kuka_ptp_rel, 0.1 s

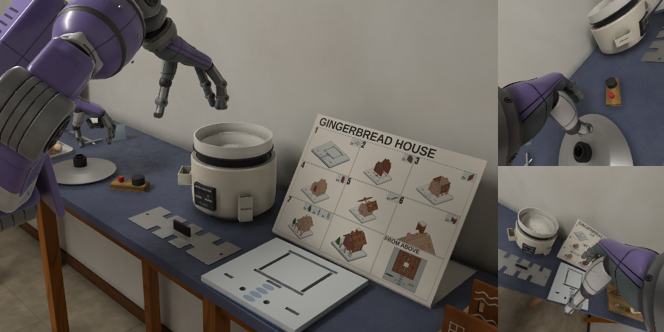R joints 40 129 33 108 -58 78 -145, 406 -264 372, 0 0 -100, 100 0 0, 96, tips 15 -12 123, 21 106 124, 4 106 125, -13 107 122. L joints 122 94 -78 123 88 -60 14, 458 341 118, 8 -3 -100, -95 30 -8, 56, tips 15 -11 124, 24 -82 125, 7 -83 126, -10 -40 66. Torso joints 339. Base. Camera -124 -1178 678, 55 75 -37, 81 -59 1

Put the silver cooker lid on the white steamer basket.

R: PTP_REL {A1 0.09, A2 0.16, A3 0.17, A4 -0.35, A5 0.20, A6 0.23, A7 -0.16}
L: PTP_REL {A1 0.83, A2 1.65, A3 -1.64, A4 -2.02, A5 2.00, A6 0.01, A7 -3.99}
L: GRIP(56.6)
SET_torso({t1 -2.1})
